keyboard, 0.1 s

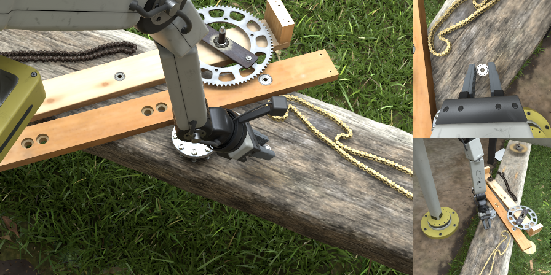R 132 970 580, 66 73 18, 30 -3 -95, 21. Camera 1468, 3 85 52, 100 -4 0

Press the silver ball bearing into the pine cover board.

> a14 r7 w15 q1 l1 x21
